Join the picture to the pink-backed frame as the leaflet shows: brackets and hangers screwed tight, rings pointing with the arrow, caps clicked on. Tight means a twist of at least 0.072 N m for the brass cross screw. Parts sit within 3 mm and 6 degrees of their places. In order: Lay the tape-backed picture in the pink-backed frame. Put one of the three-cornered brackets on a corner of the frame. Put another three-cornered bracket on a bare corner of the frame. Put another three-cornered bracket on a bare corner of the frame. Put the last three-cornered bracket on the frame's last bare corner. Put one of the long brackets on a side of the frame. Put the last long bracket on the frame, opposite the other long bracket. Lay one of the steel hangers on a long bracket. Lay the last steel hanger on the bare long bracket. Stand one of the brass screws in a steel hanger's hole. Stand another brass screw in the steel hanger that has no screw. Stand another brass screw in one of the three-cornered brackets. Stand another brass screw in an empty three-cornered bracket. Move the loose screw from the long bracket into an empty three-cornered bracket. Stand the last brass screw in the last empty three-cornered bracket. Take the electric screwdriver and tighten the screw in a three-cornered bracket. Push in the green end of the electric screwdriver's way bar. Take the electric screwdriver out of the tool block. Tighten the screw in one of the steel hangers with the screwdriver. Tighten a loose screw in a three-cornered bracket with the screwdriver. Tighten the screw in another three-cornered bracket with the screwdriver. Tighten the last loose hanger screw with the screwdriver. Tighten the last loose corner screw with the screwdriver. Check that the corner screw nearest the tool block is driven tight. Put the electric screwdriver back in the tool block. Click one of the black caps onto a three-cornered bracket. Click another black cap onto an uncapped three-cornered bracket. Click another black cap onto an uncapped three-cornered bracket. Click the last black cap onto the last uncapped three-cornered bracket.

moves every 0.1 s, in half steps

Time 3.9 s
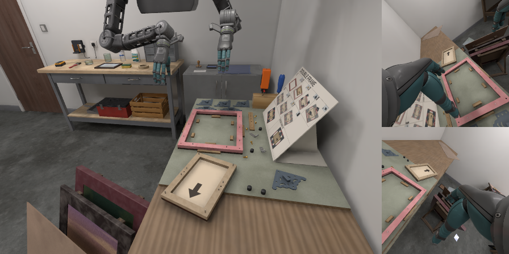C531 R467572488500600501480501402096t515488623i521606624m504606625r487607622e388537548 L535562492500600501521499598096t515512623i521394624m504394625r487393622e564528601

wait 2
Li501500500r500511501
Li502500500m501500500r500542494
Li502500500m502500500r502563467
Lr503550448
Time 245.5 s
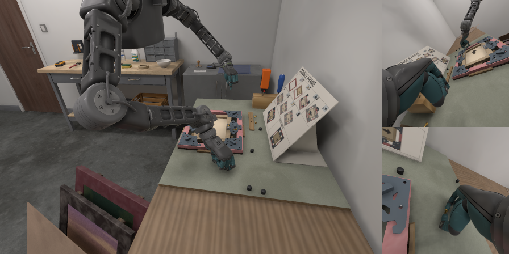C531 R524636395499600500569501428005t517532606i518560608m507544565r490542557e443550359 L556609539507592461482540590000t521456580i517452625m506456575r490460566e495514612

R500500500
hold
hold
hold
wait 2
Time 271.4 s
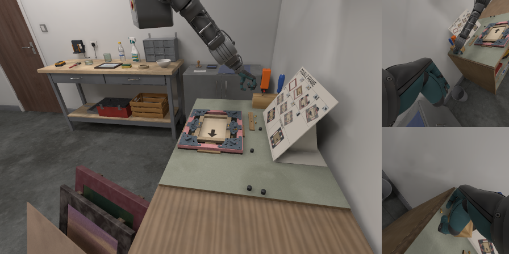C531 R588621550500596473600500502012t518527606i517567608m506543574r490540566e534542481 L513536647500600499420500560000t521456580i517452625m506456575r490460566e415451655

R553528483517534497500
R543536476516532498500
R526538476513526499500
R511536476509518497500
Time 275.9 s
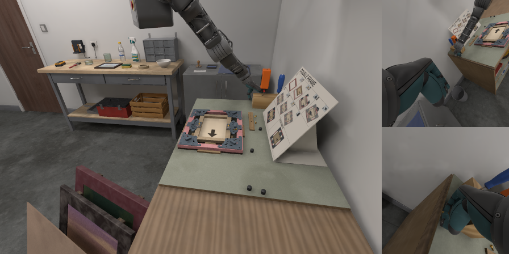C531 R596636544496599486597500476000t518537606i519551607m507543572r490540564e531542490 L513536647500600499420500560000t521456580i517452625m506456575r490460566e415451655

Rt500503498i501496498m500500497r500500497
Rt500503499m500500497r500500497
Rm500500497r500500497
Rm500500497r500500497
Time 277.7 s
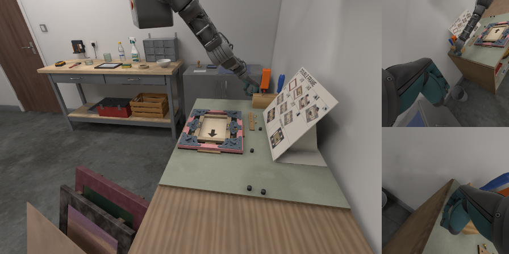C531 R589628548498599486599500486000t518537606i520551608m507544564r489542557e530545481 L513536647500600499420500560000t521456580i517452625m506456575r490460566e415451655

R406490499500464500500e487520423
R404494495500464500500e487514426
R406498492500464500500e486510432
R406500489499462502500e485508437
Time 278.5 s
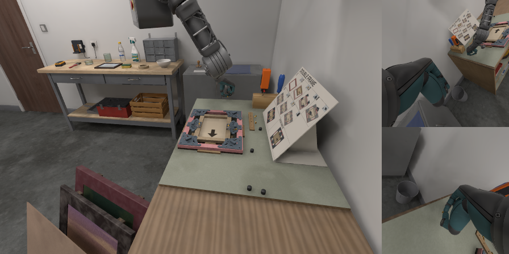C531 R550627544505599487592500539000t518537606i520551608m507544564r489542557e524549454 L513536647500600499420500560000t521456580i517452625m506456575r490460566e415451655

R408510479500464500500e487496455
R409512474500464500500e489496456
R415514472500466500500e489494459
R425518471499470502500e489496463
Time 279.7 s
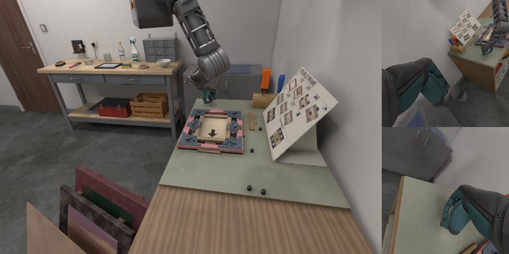C531 R523632535509599490573500568000t518537606i520551608m507544564r489542557e520548441 L513536647500600499420500560000t521456580i517452625m506456575r490460566e415451655

R503504499
R503506499
R501508498
R501510498t500501500i500497498m500500501
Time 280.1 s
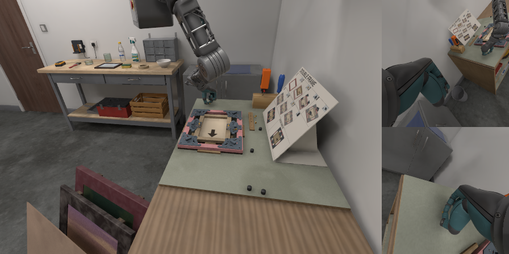C531 R523633535509599490573500568000t518537606i520551608m507544564r489542557e520548441 L513536647500600499420500560000t521456580i517452625m506456575r490460566e415451655

R501512498500498500500m500500502r501500501
R500510500r501500502
R500510500m500500502r500499502
R500510500
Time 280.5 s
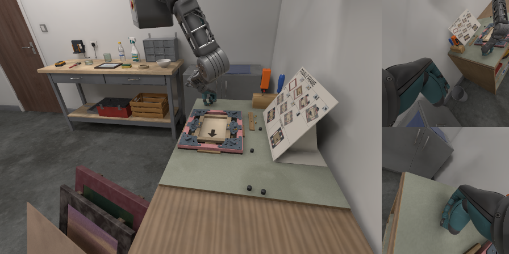C531 R523636535509599490572500569000t518537606i519551608m507544567r490542559e519548442 L513536647500600499420500560000t521456580i517452625m506456575r490460566e415451655

R500508500
R500500500
hold
hold
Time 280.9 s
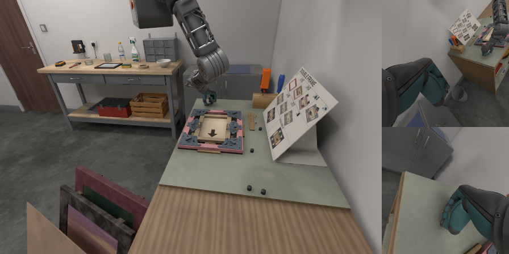C531 R524636535509599490572500569000t518537606i519551608m507544567r490541560e519548442 L513536647500600499420500560000t521456580i517452625m506456575r490460566e415451655

hold
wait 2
Rt500501500i500498499m500500501r500500501
Ri500499500r500500501
Rt500499500i500501500m500500499r500500499
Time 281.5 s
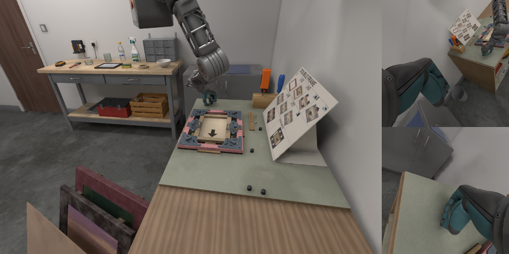C531 R524636535509599490572500569000t518537606i519551608m507544568r490541560e519548442 L513536647500600499420500560000t521456580i517452625m506456575r490460566e415451655

Rt500496500i500503500m500500499r500500499
Rt500494502i499506500
Rt499490501i498513500m500500502r500499503
Rt500496500i498514500r500499505
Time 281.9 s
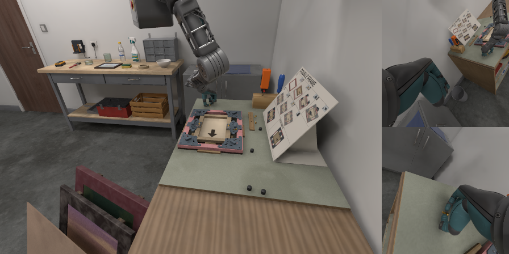C531 R524636535509599490572500569008t518529607i518561608m507544568r490540561e519548442 L513536647500600499420500560000t521456580i517452625m506456575r490460566e415451655

Rt500498500i499508500r500499505
Rt500501499i500502500m499500505
Ri500499500m499500505r500500502
Rm500500504
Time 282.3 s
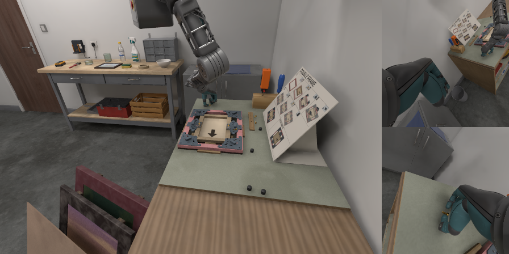C531 R524636535509599490572500569010t518529606i517565608m506544573r490540565e519548442 L513536647500600499420500560000t521456580i517452625m506456575r490460566e415451655

Rm500500502
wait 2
R500498500
R500492500502500501500
R501484498504500505500
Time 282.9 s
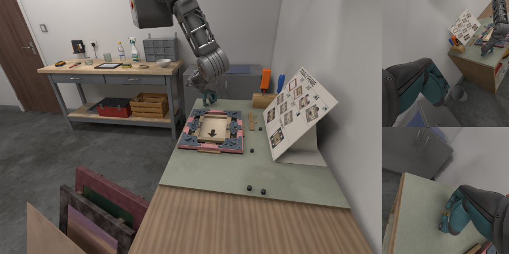C531 R523635535509599491572500569010t518529606i517565608m506544574r490540566e519548441 L513536647500600499420500560000t521456580i517452625m506456575r490460566e415451655

R505484496509500511500
R507488493516500516500
R508494491521502519500
R507498490523500523500
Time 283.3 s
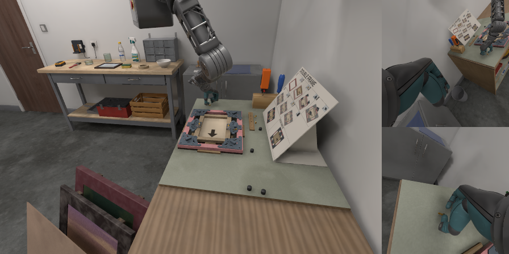C531 R524633534497600502573501569010t518529606i517565608m506544574r490540566e521545435 L513536647500600499420500560000t521456580i517452625m506456575r490460566e415451655

R508500491525500524500
R510500490526500522500
R507502490525500524500
R507502490523500523500
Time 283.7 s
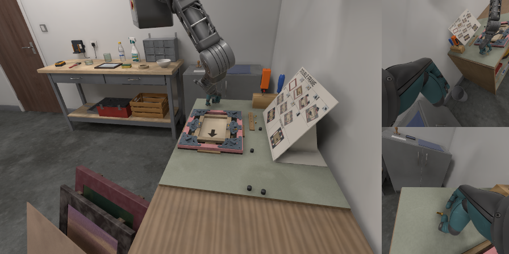C531 R525633533480596520573501569010t518529606i517565608m506544574r490540566e522540428 L513536647500600499420500560000t521456580i517452625m506456575r490460566e415451655

R510500492523502520500
R506502492518502517500
R502500497510500510500
hold
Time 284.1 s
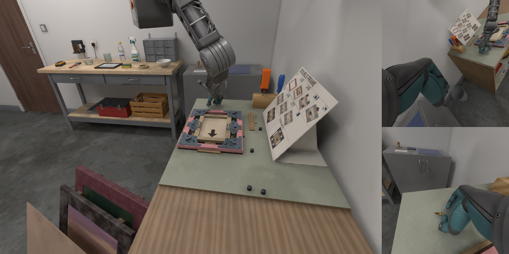C531 R526632532471591530573501568010t518529606i517565608m506544574r490540566e521539425 L513536647500600499420500560000t521456580i517452625m506456575r490460566e415451655

hold
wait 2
R499502502
R496502502500498500500
R494502505500494500500
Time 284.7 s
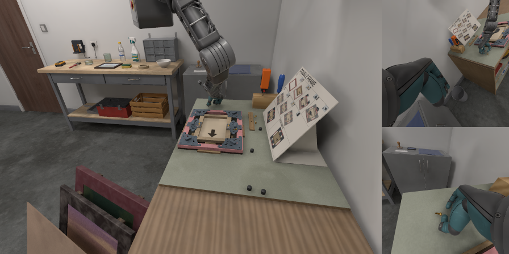C531 R526633532471591529573501569010t518529606i517565608m506544574r490540566e521539426 L513536647500600499420500560000t521456580i517452625m506456575r490460566e415451655

R493502507500492500500
R493504507500494500500
R489504505500494500500
R491504503500494500500
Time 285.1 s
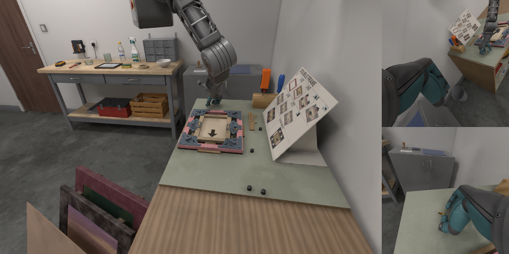C531 R524633534470591528569501572010t518529606i517565608m506544574r490540566e523539427 L513536647500600499420500560000t521456580i517452625m506456575r490460566e415451655

R495506504500496500500
R498508503500498500500
R498508503e509500508
R500508500e507500507
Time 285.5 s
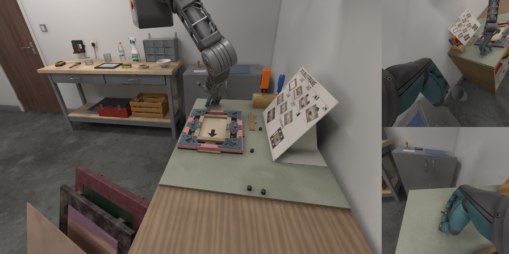C531 R523635534469591527568501574010t518529606i517565608m506544574r490540566e524539429 L513536647500600499420500560000t521456580i517452625m506456575r490460566e415451655

R503508499e501502506
R498510499e496504502
R500508500e496504502
R500500500
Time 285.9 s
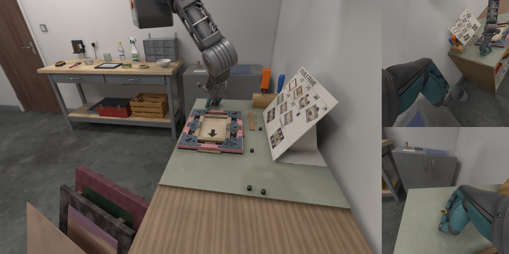C531 R523636534469591528568500574010t518529606i518565607m506544574r490540566e524540429 L513536647500600499420500560000t521456580i517452625m506456575r490460566e415451655

hold
hold
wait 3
Rt500502500i500498500
Rt500505500i501495500
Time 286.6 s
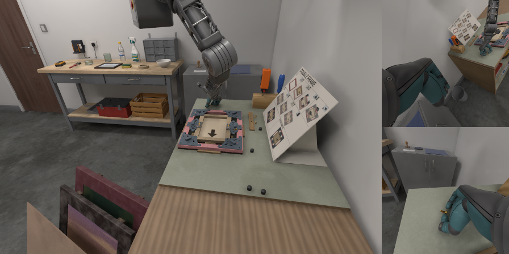C531 R523636534469591527568501574009t518530606i518564608m506544574r490540566e524540429 L513536647500600499420500560000t521456580i517452625m506456575r490460566e415451655

R500502500
Ri501495500
R497504501i500495500
Rt500502500i500495500
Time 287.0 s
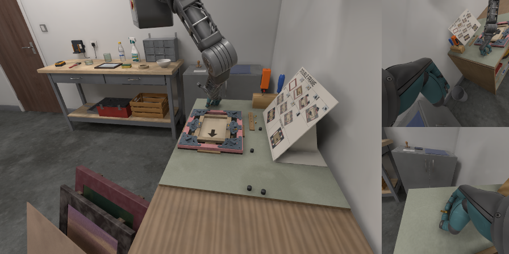C531 R523636534470591528568500574002t518534606i518558608m506544574r490540566e524540429 L513536647500600499420500560000t521456580i517452625m506456575r490460566e415451655

R500502500t499497500i500495500
R498502499t500497500i501495500
Ri501495500
Rt500501500i500499499
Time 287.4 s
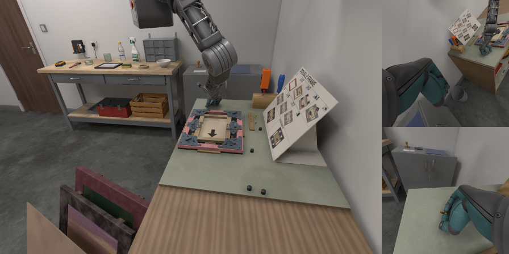C531 R523636534470591527568500574002t518532606i519553608m506544574r490540566e524540429 L513536647500600499420500560000t521456580i517452625m506456575r490460566e415451655

Rt500504499i500498498m500500499r500500499
R498504499t500505499i500497498m500500497r500500497
hold
Rm500500497r500500497
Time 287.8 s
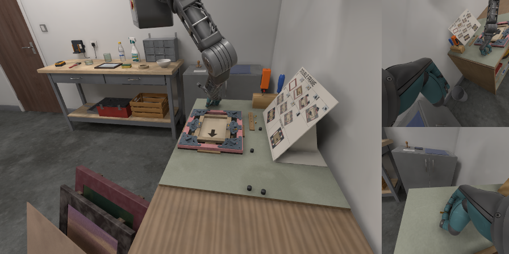C531 R523636534469591527568501574000t518535605i519553607m506544571r490540563e523540429 L513536647500600499420500560000t521456580i517452625m506456575r490460566e415451655

Rm500500497r500500497
R500500500m500500497
Rm500500497r500501497
R501502503t500501500m500500497
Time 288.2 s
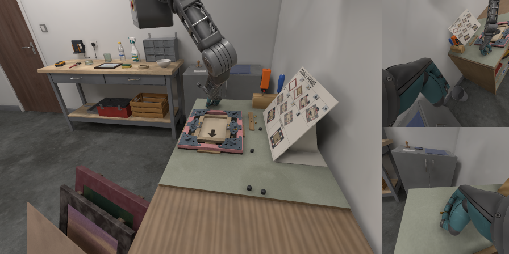C531 R523636534469591527568501574000t518535606i519553607m506544568r490541559e524540429 L513536647500600499420500560000t521456580i517452625m506456575r490460566e415451655

hold
Rr500501499
R500502500
Rt500502499m500501499
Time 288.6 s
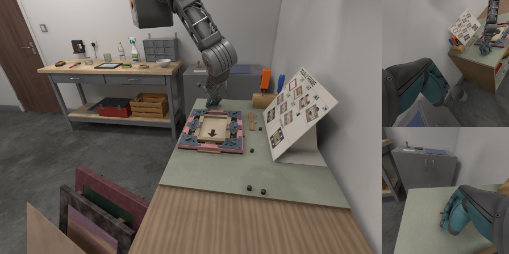C531 R523636534469591527568501574000t518535606i519553607m506544566r490542558e524540429 L513536647500600499420500560000t521456580i517452625m506456575r490460566e415451655

hold
hold
R499496502m500500499r500501499 L518514491
R499488502 L533530479498500499500
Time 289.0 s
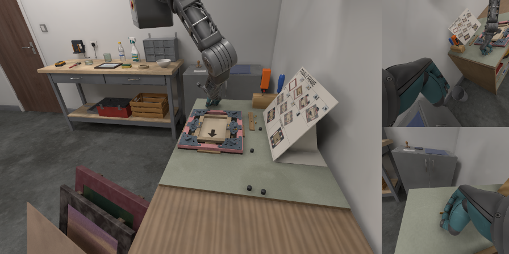C531 R523636534469591527568501574000t518535606i519554608m506545565r490542557e524540429 L516538646500600499420500560000t521456580i517452625m506456575r490460566e416452656

R500478500498498499500t500501500 L535550456496500495500
R499470497496498495500t499500500i500498499m500500501r500499501 L521562437497498493500
R497464498489498488500m500499502r500499502 L505570421496498492500
R491462496484496482500m500499503 L492570415495498494500
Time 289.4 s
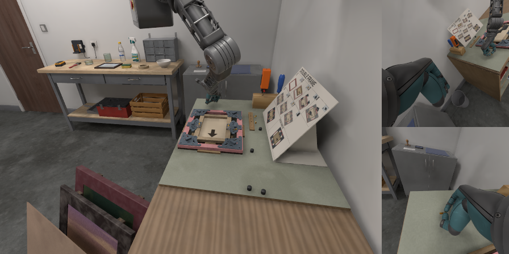C531 R522629534474594522567501575000t517535606i519554608m506544566r490542559e526537427 L519551632504600496419506559000t521456580i517452625m506456575r490460566e421460660

R486464493478494475500t500501500i501496499r500500502 L481570414495500494500e519516511
R483468489476494474500 L474568417496500492500
R482478490481496478500 L477554434497500493500
R488486492487498484500 L484536453498498496500
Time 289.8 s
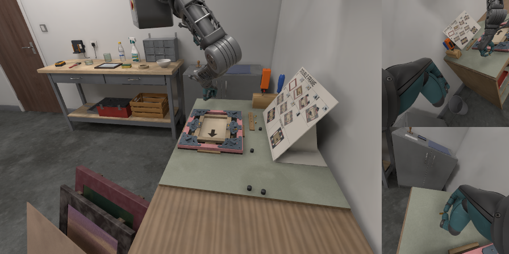C531 R520624531490599508564501577000t517535606i519552608m506544567r490542560e526537427 L515564617508599494419510558000t521456580i517452625m506456575r490460566e426463662

R490492493489498488500e501502506 L488528465498498496500
R490492493489498488500e503502507 L486528467497500498500e517510507
R488490492489498488500 L483530464497500498500e489544505
R485490490488496485500 L480536455498500496500e467578502
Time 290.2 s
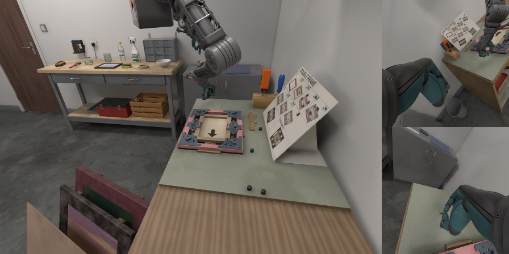C531 R518622529499600500563501578000t517535606i519552609m506544568r490542560e526537428 L511570610510599492419513557000t521456580i517452625m506456575r490460566e428467663

R483492486485496483500 L478542447498500496500e468584500
R481492485485496480500e496508507 L478546444498500496500e479574498
R483492486485496480500e489516509 L475544447498498496500
R483494486485496480500e486518510 L474542446497500493500
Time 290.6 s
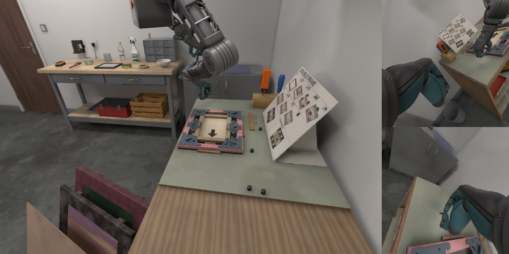C531 R515620525513599489561501580000t517535606i519552608m506544568r490542560e525539430 L507579598513599490419517557000t521456580i517452625m506456575r490460566e423482663

R483494486485498480500e487518513 L473544448496500495500
R480496484483498479500 L469548445496500495500
R477496480482496476500 L466550440496498495500e500560490
R476498479481494475500 L458554433497498493500
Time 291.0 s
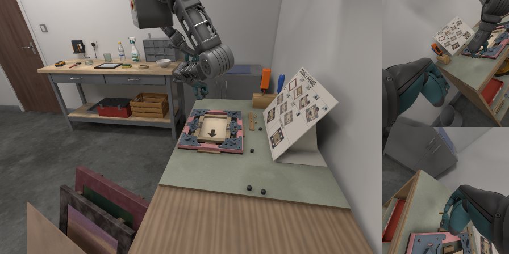C531 R512619521529593479558500581000t517535606i519552608m506544568r490542560e521543433 L500589586517598487420521555000t521456580i517452625m506456575r490460566e423494662

R472500476479494471500 L457560428496500492500
R472502476478496468500 L450566425496500492500
R469504474478496468500t501502499 L444568426496500492500
R472506474478494468500 L442568429496498492500
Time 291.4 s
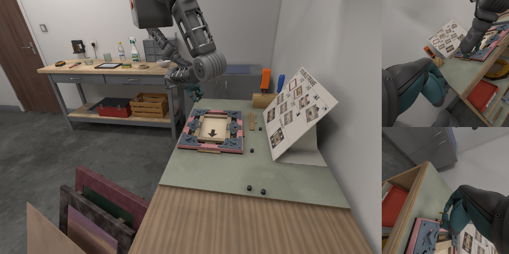C531 R507619516549580467555500583000t518534606i519552608m506544568r490542560e516548437 L490602571522596484421528554000t521456580i517452625m506456575r490460566e417511655

R472510474478494468500 L437568433497498493500
R472516476480496469500e473522533 L436562442496500495500e442552436
R477522480484496474500e470520526 L441552455498500496500
R486524485487496479500e467514514 L459538472
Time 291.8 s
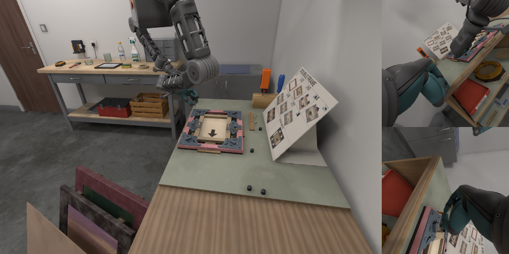C531 R503622511566564459552500585000t518534607i519552608m506544568r490542560e510553443 L477614560526595482421531553000t521456580i517452625m506456575r490460566e405522642

R491522489e468510500 L478520485
R495516497498500496500e479506498
R502508501498500499500e489502498
Re498500499
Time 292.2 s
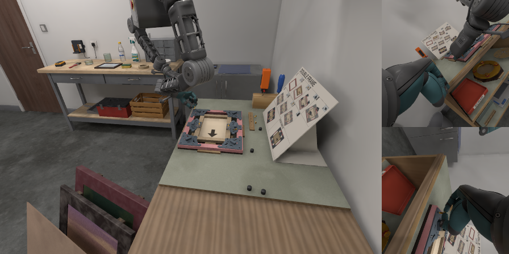C531 R502624510568560458552501585000t518534607i519552608m506544568r490542560e505554443 L476616559526595482421531553000t521456580i517452625m506456575r490460566e403523640

hold
R501500498
hold
hold
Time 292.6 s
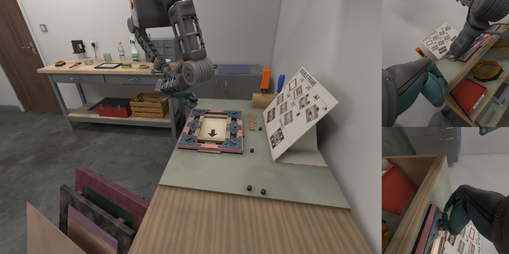C531 R502624510568560458552501585000t518534607i519552608m506544568r490542560e505554443 L476616559526595482421531553000t521456580i517452625m506456575r490460566e404523640

hold
R502502501499500502500
R503502502498500503500
R503502502499500504500
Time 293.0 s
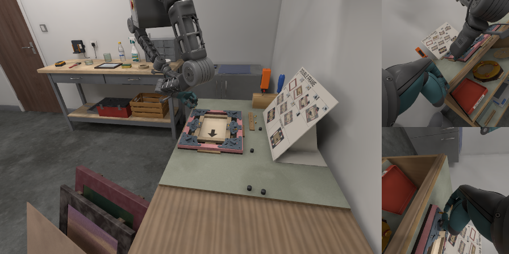C531 R502625510567561458552502585000t518534607i519552608m506544568r490542560e505554443 L476616559526595482421531553000t521456580i517452625m506456575r490460566e404523640

R503504502499500504500
hold
R499504502
R499504502
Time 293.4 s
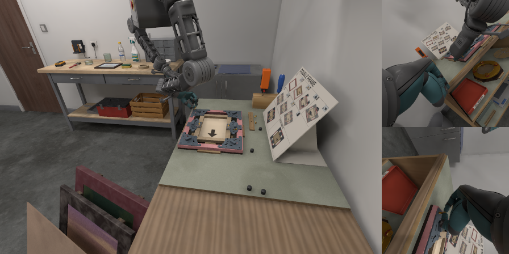C531 R502625510566562457552503585000t518534607i519552608m506544568r490542560e506554443 L476616559526595482421531553000t521456580i517452625m506456575r490460566e404523640

hold
R500502500
hold
hold
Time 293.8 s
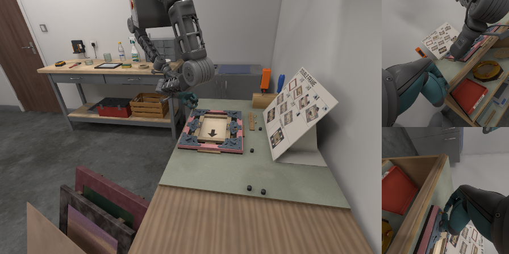C531 R502626510566562457552503585000t518534607i519552609m506544568r490542560e505554443 L476616559526595482421531553000t521456580i517452625m506456575r490460566e404523640

hold
hold
hold
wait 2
R501502498
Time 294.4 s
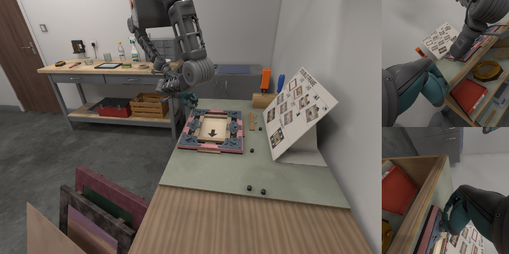C531 R502626510566562458552503585000t518534607i519552609m506544568r490542560e505554443 L476616559526595482421531553000t521456580i517452625m506456575r490460566e404523640

hold
R500502500
hold
hold
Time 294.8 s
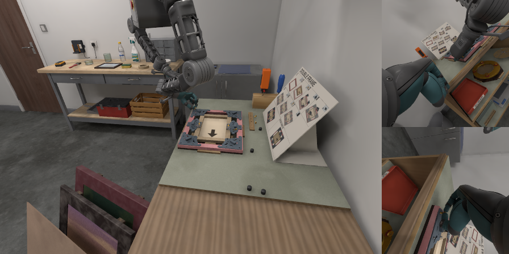C531 R502626510566562457552503585000t518534607i519552609m506544568r490542560e505554443 L476616559526595482421531553000t521456580i517452625m506456575r490460566e404523640

hold
hold
hold
R500502500
